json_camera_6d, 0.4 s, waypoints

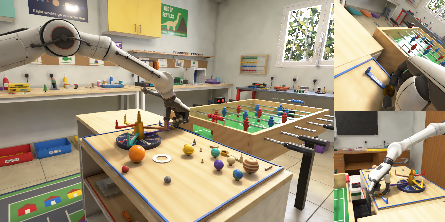R 27 98 1040, -6 97 23, 56 -16 81, 16, tips 25 41 155, 25 93 156, 9 62 105, -14 57 94, -30 56 85. Base. Camera 1101, 2 -98 -21
{"arm": {"position": [0.027, 0.098, 1.040], "rotation": [-0.829, -0.177, 0.531, 0.557, -0.164, 0.814], "gripper": 0.016, "thumb": [0.025, 0.041, 0.155], "index": [0.025, 0.093, 0.156], "middle": [0.009, 0.062, 0.105], "ring": [-0.014, 0.057, 0.094], "little": [-0.030, 0.056, 0.085]}, "base": [0.000, 0.000, 0.000]}

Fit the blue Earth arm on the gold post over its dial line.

{"arm": {"position": [0.026, 0.099, 1.040], "rotation": [-0.829, -0.177, 0.531, 0.556, -0.162, 0.815], "gripper": 0.011, "thumb": [0.025, 0.045, 0.152], "index": [0.026, 0.086, 0.153], "middle": [0.009, 0.062, 0.103], "ring": [-0.014, 0.057, 0.092], "little": [-0.030, 0.056, 0.083]}, "base": [0.000, 0.000, 0.000]}
